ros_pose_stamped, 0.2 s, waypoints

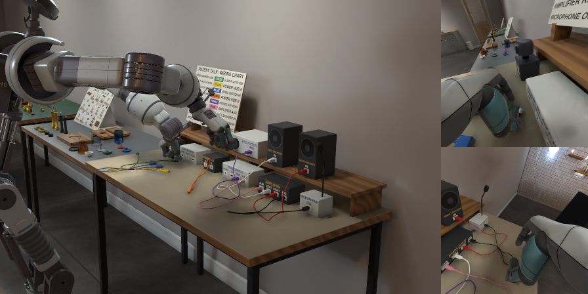R 578 -513 1037, 25 0 -97, -1 -100 0, 20, tips 24 30 133, 25 86 135, 9 54 93. L 765 145 809, 36 3 -93, 8 -100 0, 9, tips 25 -38 133, 26 -80 136, 9 -55 93. Base. Camera -582 -2102 1571, 57 78 -26, 81 -59 0
right_pose: {position: {x: 0.5785, y: -0.5131, z: 1.0366}, orientation: {x: 0.992, y: -0.004, z: 0.128, w: 0.001}}
right_gripper: {position: 0.0202}
right_thumb: {thumb_x: 0.0240, thumb_y: 0.0298, thumb_z: 0.1334}
right_index: {index_x: 0.0253, index_y: 0.0865, index_z: 0.1353}
right_middle: {middle_x: 0.0088, middle_y: 0.0543, middle_z: 0.0926}
left_pose: {position: {x: 0.7653, y: 0.1447, z: 0.8085}, orientation: {x: -0.982, y: -0.038, z: -0.185, w: 0.009}}
left_gripper: {position: 0.0091}
left_thumb: {thumb_x: 0.0248, thumb_y: -0.0376, thumb_z: 0.1327}
left_index: {index_x: 0.0260, index_y: -0.0795, index_z: 0.1358}
left_middle: {middle_x: 0.0088, middle_y: -0.0546, middle_z: 0.0931}
base: {forward: 0.0000, left: 0.0000, turn_left: 0.000}

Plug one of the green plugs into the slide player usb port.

right_pose: {position: {x: 0.5784, y: -0.5125, z: 1.0371}, orientation: {x: 0.991, y: -0.008, z: 0.134, w: 0.002}}
right_gripper: {position: 0.0201}
right_thumb: {thumb_x: 0.0239, thumb_y: 0.0297, thumb_z: 0.1334}
right_index: {index_x: 0.0252, index_y: 0.0864, index_z: 0.1353}
right_middle: {middle_x: 0.0089, middle_y: 0.0542, middle_z: 0.0919}
left_pose: {position: {x: 0.7593, y: 0.1466, z: 0.8125}, orientation: {x: -0.980, y: 0.078, z: -0.185, w: -0.013}}
left_gripper: {position: 0.0182}
left_thumb: {thumb_x: 0.0228, thumb_y: -0.0303, thumb_z: 0.1337}
left_index: {index_x: 0.0260, index_y: -0.0835, index_z: 0.1348}
left_middle: {middle_x: 0.0088, middle_y: -0.0546, middle_z: 0.0929}
base: {forward: 0.0000, left: 0.0004, turn_left: 0.000}
